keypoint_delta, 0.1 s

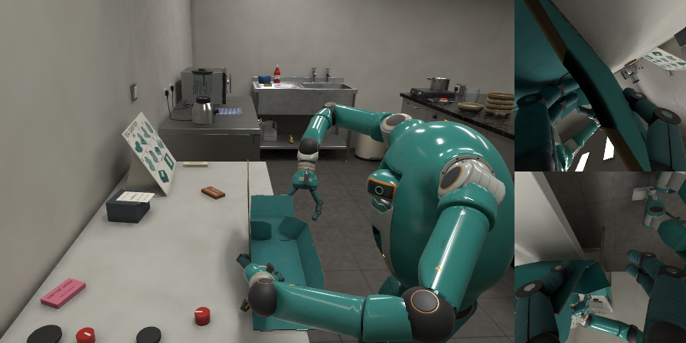R 161 576 1113, -11 87 -48, 99 9 -6, 76, tips 0 -47 145, 12 46 147, -12 46 147. L 17 591 830, -4 35 94, -83 -54 16, 66, tips 0 42 146, 12 -41 147, -12 -41 146. Base. Camera 636, 1 36 93, 100 -2 0

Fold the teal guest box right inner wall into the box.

R511501465477498525483511511t500501500i500500500m500500500 L504516500489496501507510497t500498500i500474497m500500500 B500500500
